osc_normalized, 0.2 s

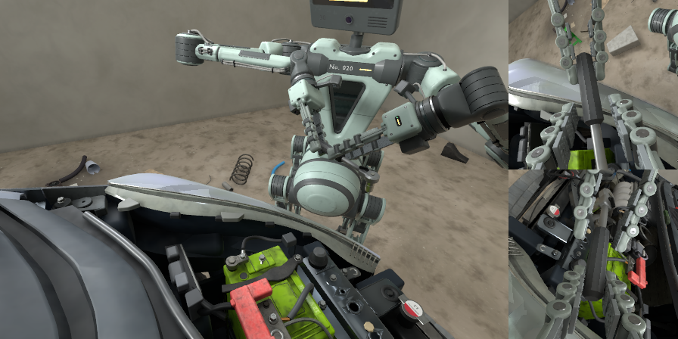R 511 -25 957, 75 42 -51, 66 -53 54, 18. L 549 33 969, -18 -72 -68, -71 57 -42, 37. Camera 1081 26 1265, -77 -28 -57, -35 94 1

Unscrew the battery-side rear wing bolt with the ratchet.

[0.000, 0.000, 0.000, 0.000, 0.000, 0.000, 1.00, -0.008, -0.031, -0.027, 0.000, 0.000, 0.000, 0.36]
